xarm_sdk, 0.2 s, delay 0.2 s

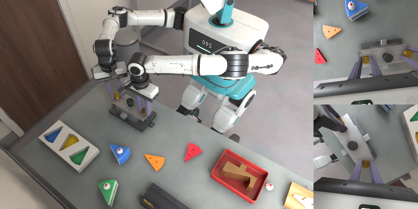R 527 -190 87, 0 0 -100, 87 -49 0, 29. L 499 -31 88, 0 0 -100, 18 -98 0, 29. Camera 833 434 832, -41 -47 -78, -72 70 -5
right.set_servo_cartesian([526.7, -189.7, 87.5, 179.8, 0.0, 60.6])
right.set_gripper_position(191)
left.set_servo_cartesian([499.0, -31.4, 88.0, 179.8, 0.0, 10.6])
left.set_gripper_position(190)

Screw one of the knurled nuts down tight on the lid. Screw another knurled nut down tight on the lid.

right.set_servo_cartesian([527.9, -189.8, 87.4, 179.8, 0.1, 6.2])
right.set_gripper_position(2)
left.set_servo_cartesian([498.1, -30.7, 87.0, 179.9, -0.2, -43.9])
left.set_gripper_position(0)
